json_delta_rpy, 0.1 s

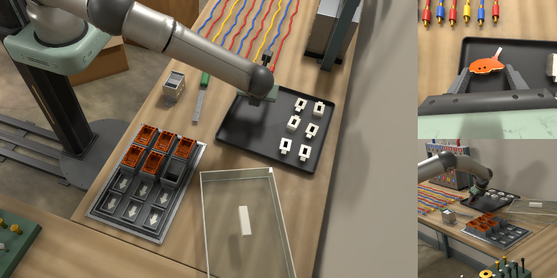R 675 41 27, -6 57 -82, 100 10 0, 69. Base. Camera 774 -690 814, -19 54 -82, 94 35 2

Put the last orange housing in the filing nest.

{"arm": {"grip": 0.56}}
